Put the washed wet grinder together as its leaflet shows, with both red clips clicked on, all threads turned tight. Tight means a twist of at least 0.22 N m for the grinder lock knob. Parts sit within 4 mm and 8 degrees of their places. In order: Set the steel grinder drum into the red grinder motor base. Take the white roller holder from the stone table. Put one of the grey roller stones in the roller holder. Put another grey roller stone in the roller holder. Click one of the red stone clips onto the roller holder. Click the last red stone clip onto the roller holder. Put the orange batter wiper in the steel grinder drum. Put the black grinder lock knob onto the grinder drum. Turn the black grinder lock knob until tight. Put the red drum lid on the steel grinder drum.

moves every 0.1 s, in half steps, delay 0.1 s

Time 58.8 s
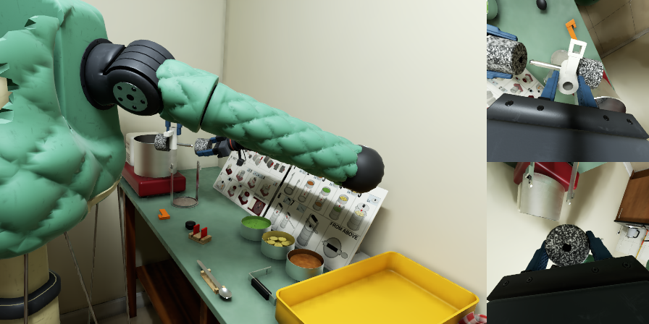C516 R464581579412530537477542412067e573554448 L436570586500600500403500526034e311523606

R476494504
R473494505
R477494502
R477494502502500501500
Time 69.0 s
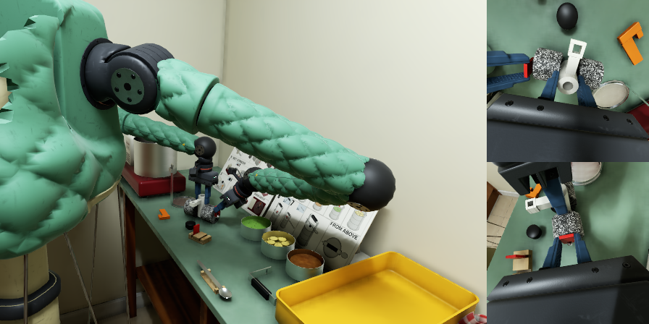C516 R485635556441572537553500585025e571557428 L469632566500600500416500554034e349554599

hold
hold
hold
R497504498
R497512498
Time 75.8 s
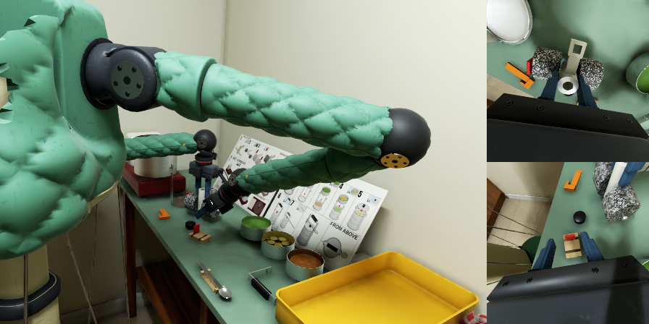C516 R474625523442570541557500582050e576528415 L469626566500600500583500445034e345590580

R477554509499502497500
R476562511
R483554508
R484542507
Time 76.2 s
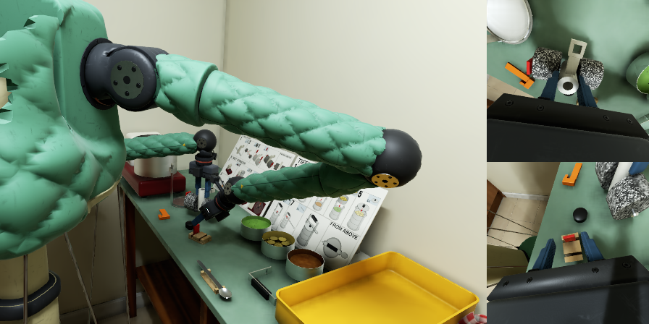C516 R470636526443571541558500581050e573544415 L469625566500600500583500445034e345590580

R488528504
R493514500
L497490498
hold
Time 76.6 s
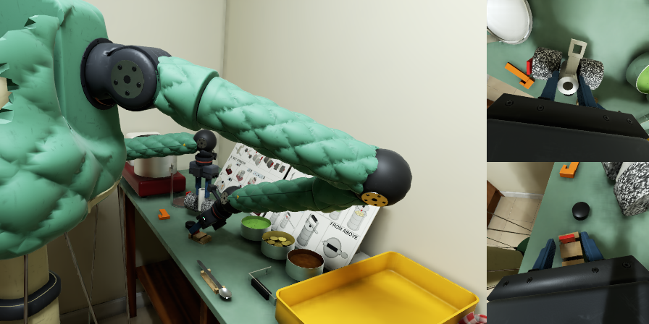C516 R469641527443571541558500581050e572549415 L469625566500600500583500445034e345590580

R497496498500500500460
R497496498500500500460
R497496498500500500460
R497498498500500500460
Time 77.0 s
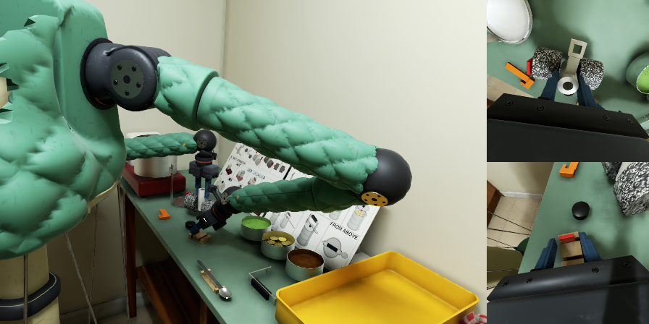C516 R469641527443571541558500581025e572548416 L469625566500600500583500445034e345590580

R497498498500500500474
hold
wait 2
R497472498 L497510498500498500500
R499448502 L497526498
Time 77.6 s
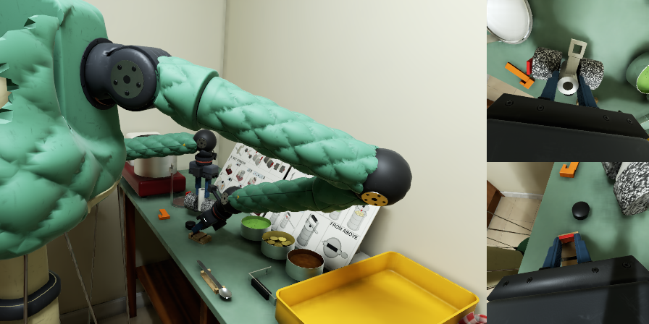C516 R469641527442571541558500581025e572547416 L469626566500600500583500445034e344591579

R516446524 L497528498501498498500
R534452547500498500500 L498516499
R549458564 L498504499
R556458573500496500500
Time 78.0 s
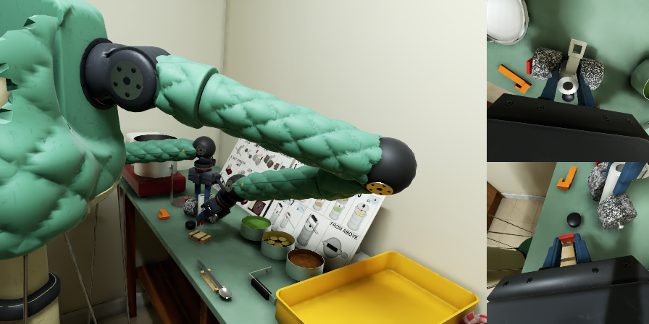C516 R474630534442571540557500582025e574541418 L469632566501600500584500446034e343593578

R557462578e503510533
R551468580503498499500e499524535
R524496567503498499500 L497498498498500499500
R495526549500498500500
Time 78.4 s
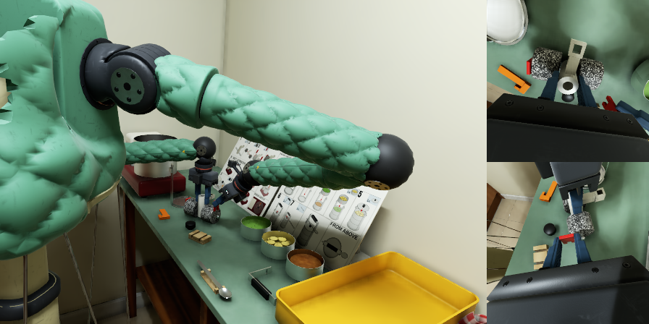C516 R486624550441571539555500583025e574546424 L469632566500600500584500446034e344593578

R485538528
R489538510501500498500
R496522500
hold
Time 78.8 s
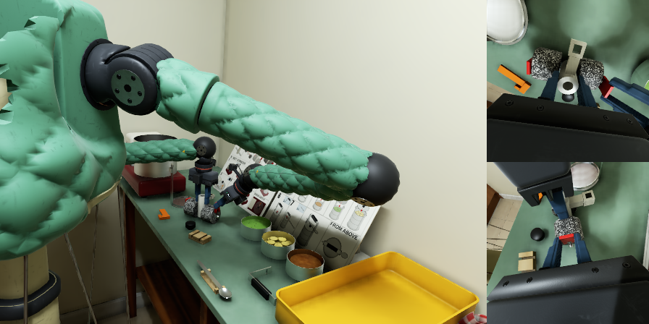C516 R485632556441571539555500584025e572555428 L469632566500600500584500446034e344593578

R497498498
hold
hold
hold
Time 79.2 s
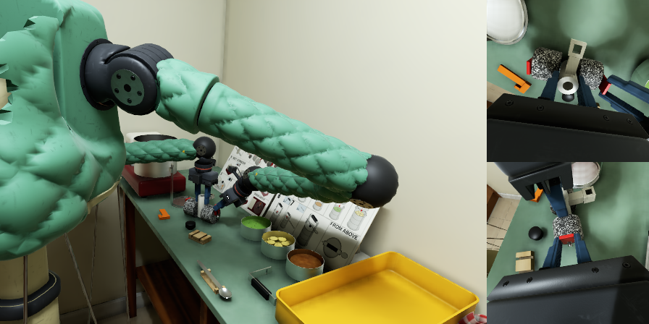C516 R484632556441571539555500584025e572555428 L469632566500600500584500446034e344593578

R498496499
hold
R498496499
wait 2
R498500499498498499500
R497506498497498498500
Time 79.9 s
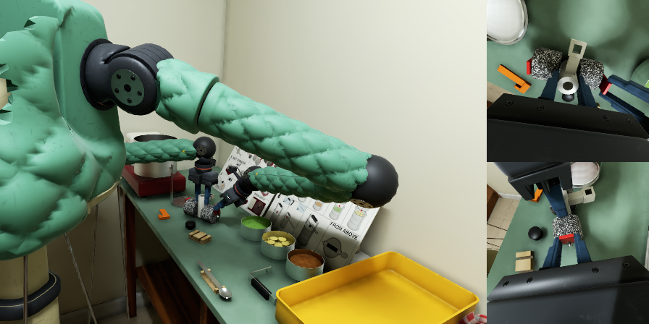C516 R485632556441571539555500584025e572555428 L469632566500600500584500446034e344593578

R497508498
R498506499
R498504499
R497504498
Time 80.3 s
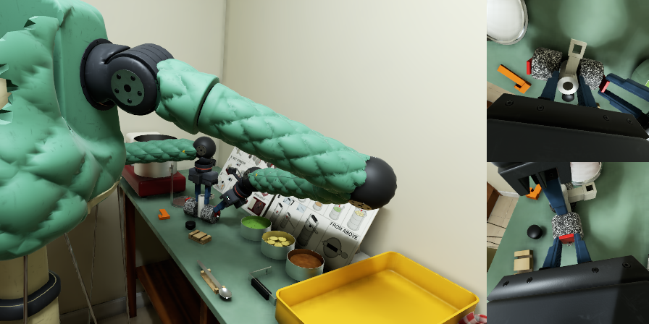C516 R485634556441572537554501584025e571556428 L469632566500600500584500446034e344593578

R497502498
hold
hold
R498504499
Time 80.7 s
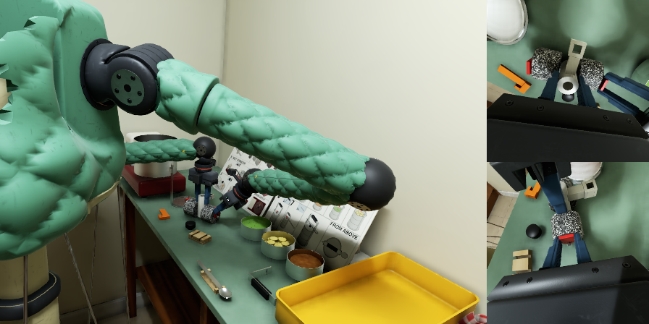C516 R485635556441572537554501584025e571557428 L469632566500600500584500446034e344593578

R498512499
R497518498
R497518498
R497518498
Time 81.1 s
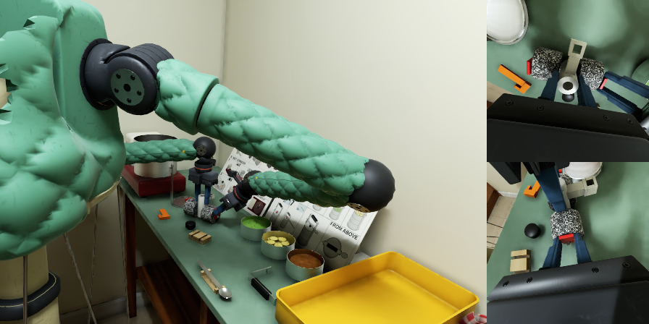C516 R485637556440571538554500584025e571558428 L469632566500600500584500446034e344593578

hold
hold
R498504499
R498492499
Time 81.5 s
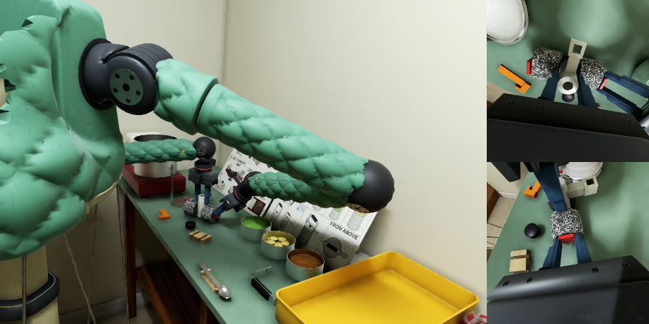C516 R485637556440571538554501584025e571558428 L469632566500600500584500446034e344593578

R498488499
hold
hold
hold
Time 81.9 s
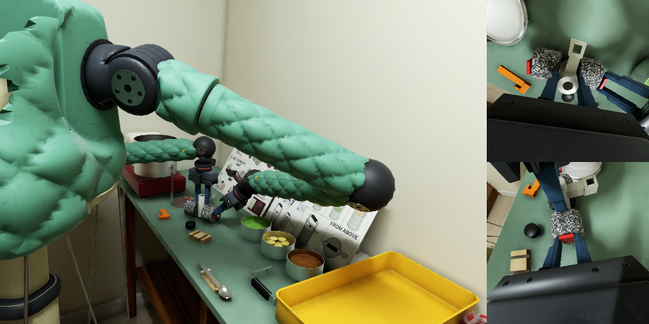C516 R485637556442572537554501584025e571557429 L469632566501600499584499446034e343593578

hold
hold
hold
R497494498502500501517
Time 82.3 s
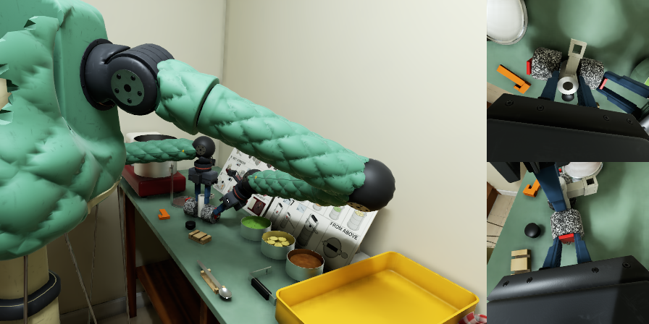C516 R485636556442572537554501584025e571557429 L469632566501600499584498446034e343593578

hold
hold
hold
R502494497
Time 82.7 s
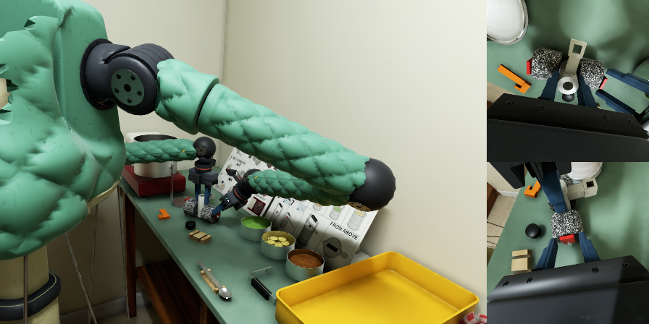C516 R485636556441572537554500584042e571557428 L469632566500600500584500446034e344593578

R514478490
R526462481
R529458476
R526462478
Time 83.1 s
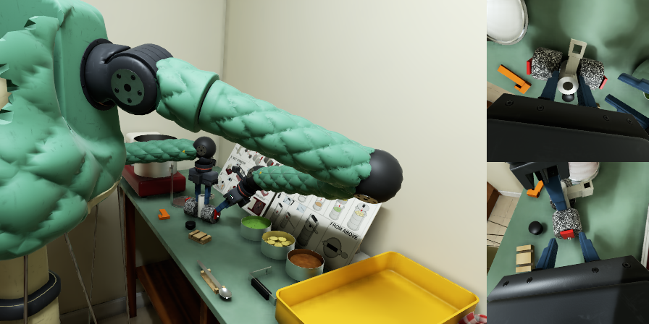C516 R490630553441572537554500584042e574548425 L469632566500600500584500446034e344593578

R515474488
hold
hold
hold
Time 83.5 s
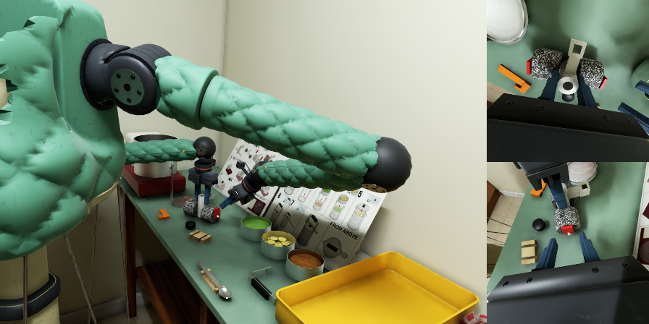C516 R492627551441572537554500584042e574544423 L469632566500600500584500446034e344593578

hold
hold
hold
L497454498500504500500
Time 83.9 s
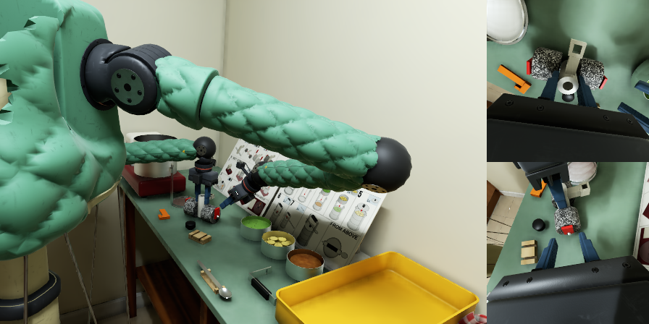C516 R492627551441572537554500584042e574544423 L469632566500600500584500446034e344593578

L498408499500508500500e515442540
L500380500501508498500e517390570
L498378499501508498500e517380570
L494378501501508498500e518384561
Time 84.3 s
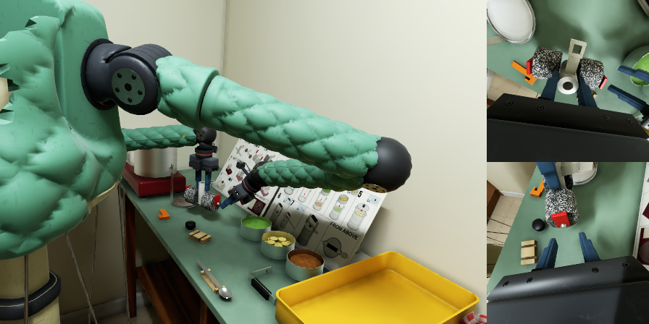C516 R492627551441572537554501584042e574544423 L468613566500600500581500441034e345575590

L493380503500510500500e515390552
L485382516500510500500e502384549
R493496500498502499504 L475388529501508498500e487386544
R463496510496508495500 L460398545501508498500e469410535
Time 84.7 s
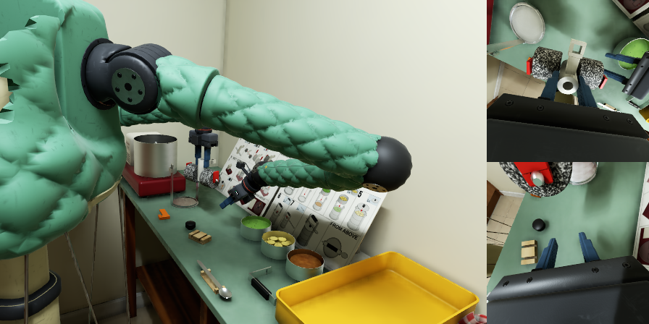C516 R492627551441572537554501584042e574544423 L465590569500600499577499436034e343552600

R431494520495516492500 L449408555503508499500e459436524
R410492526495520490500 L440422566503508499500e448444519
R409490528493520489500 L439434570501508498500e437420522
R409492525490522489500 L435444573500508500500e434422518
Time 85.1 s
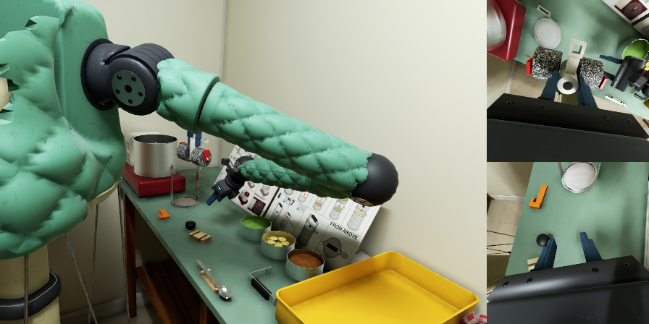C516 R475626557452577541565501576046e570559431 L454576583501600499572499431034e330538605

R409490525490522489500 L433448576500508500500e435448509
R409490525492522490500 L432458578501508498500e435472502
R409492525492522490500 L432464578501508498500e434478499
R407492527489522491500 L429468578502510501500
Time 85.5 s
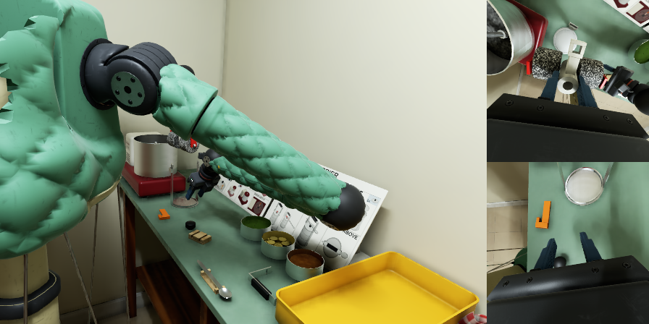C516 R456625563464583542577500564046e559582446 L440568600501600499568499426034e314529606

R406494526489522491500 L428468580502508501500
R407498524489522491500 L427472579501508498500
R411504522489520491500 L427474579501508498500
R431520516490518494500 L427476579500508500500
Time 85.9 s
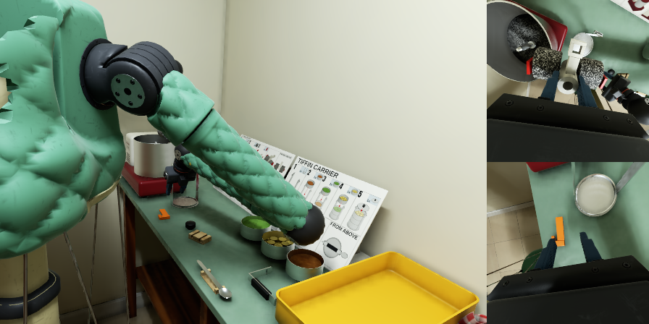C516 R436625569476589540586500551046e541602465 L424564618501600500563499422034e299526604

R459536509492516495500 L429476578500508500500
R482526503495510497500 L432480578500508500500
R494508498 L434488574503508499500
L448514557503508499500
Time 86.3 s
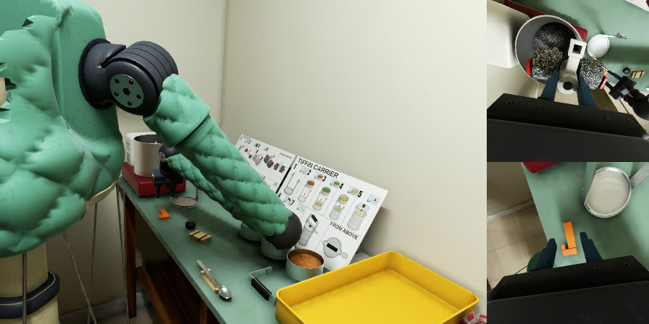C516 R430630570481591538590500544046e534608469 L409562635501600500557499418034e288523601

L465534537500508500500
L483526515
L495504504
hold
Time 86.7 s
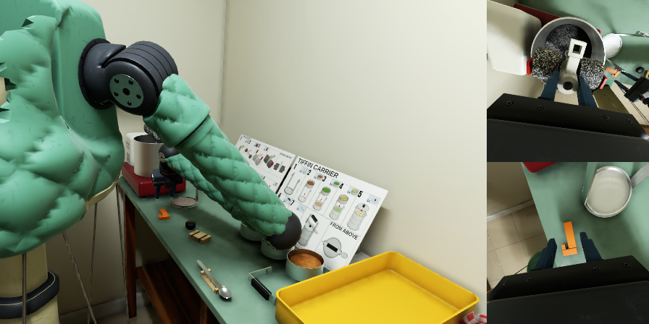C516 R430630570481591537590500544046e534608469 L404569641501600500554499416034e284526600

hold
L500490496
hold
R502498497 L502490497
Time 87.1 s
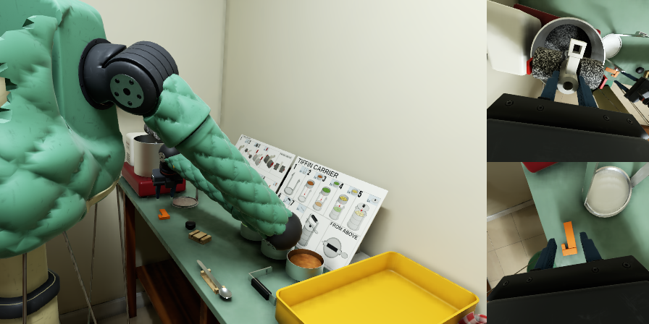C516 R431630570481591538590500544046e534608469 L404569640501600500554499416034e284526600

hold
L502490497
R499498497
hold
hold
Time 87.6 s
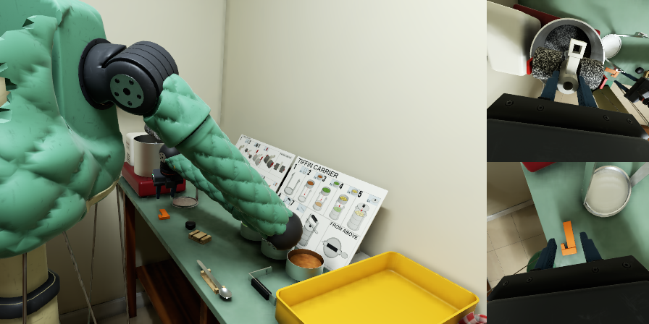C516 R431630570481591538590500544046e534608469 L405569640501600500554499416034e285526600

L498514496
L498536496501500503500
L499540497
L501526498
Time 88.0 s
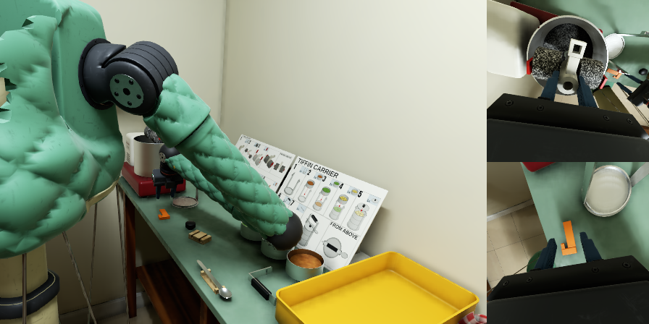C516 R431630570481591538590500544046e534608469 L405576640499600500554500416034e285529600

L499524497
L499524494
L499528494
L499534497
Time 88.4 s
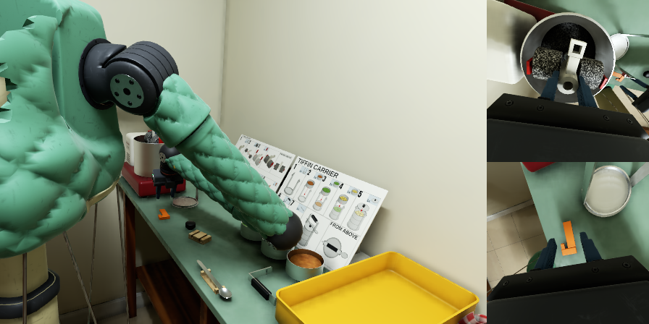C516 R431630570481591538590500544046e534608469 L405583640500600500554500416034e285533599

L498546499
L499554497
L499552497
L499542497
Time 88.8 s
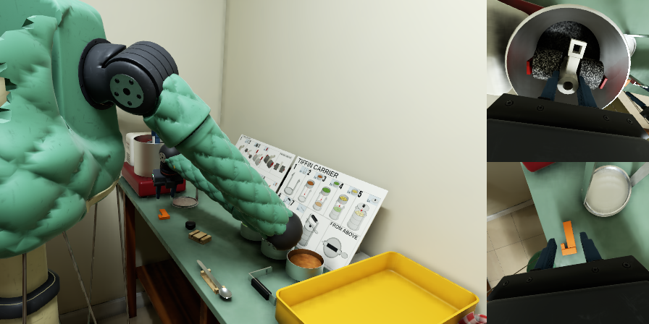C516 R431630570481591537590500544046e534608469 L405596640499600500554500416034e285539598

L501528498
L502518497
L502504497
R499498497
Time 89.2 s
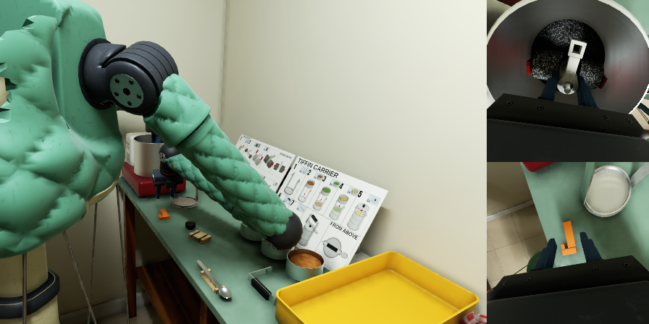C516 R431630570481591538590500544046e534608469 L405603640499600500554500416034e286542598

hold
hold
L501496498500500500518
hold
hold
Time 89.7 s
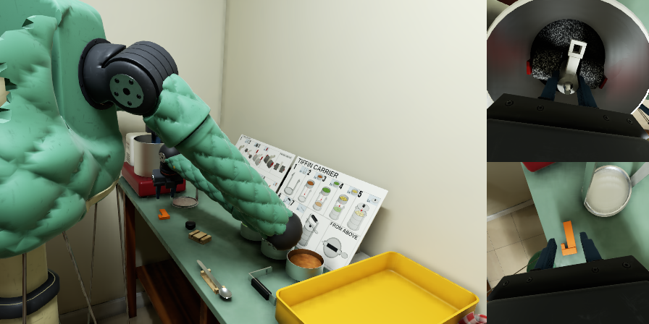C516 R431630570481591538590500544046e534608469 L405603640499600500554500416034e286542598

hold
hold
hold
R496514502 L497482498e508490505
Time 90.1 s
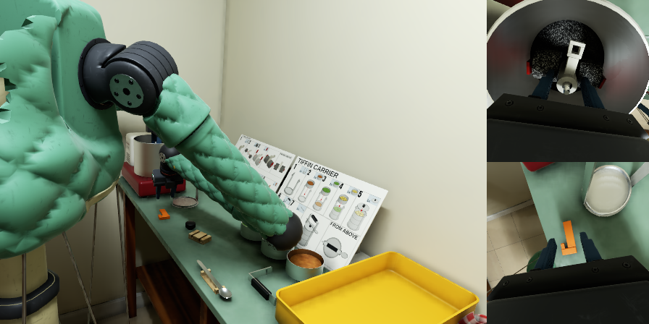C516 R431630570481591538590500544046e534608469 L405602640499600500554500416052e286542598

R493544507 L497456498
R490562508 L499434497
R495560508 L500428496
R496552507 L499424497
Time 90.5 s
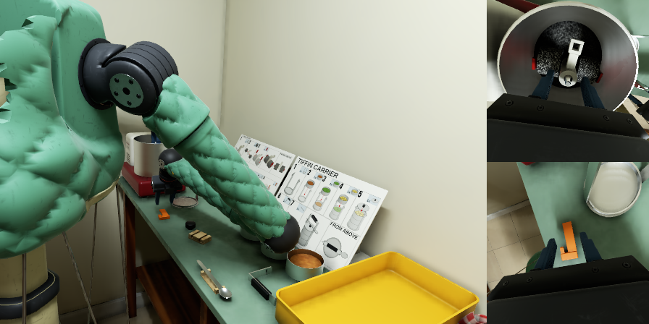C516 R430641572481591537590500545046e531611467 L405593640499600500554500416052e286536599

R497538505 L499434497
R496524502 L499454497
R497508501 L499478497
hold
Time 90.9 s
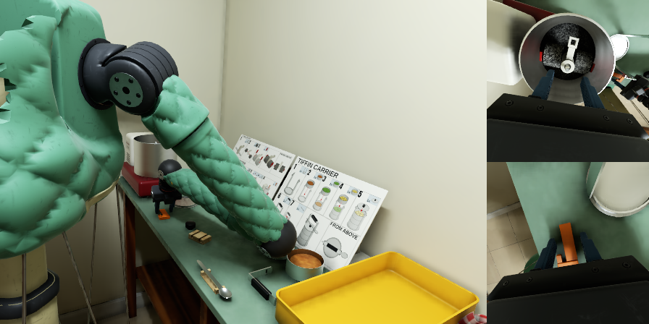C516 R429648573481591537590500545046e530612466 L405582640499600500554500416052e285532600

hold
R499496497501502498460
R499496497501502498460 L499496497
R499498497500500500460
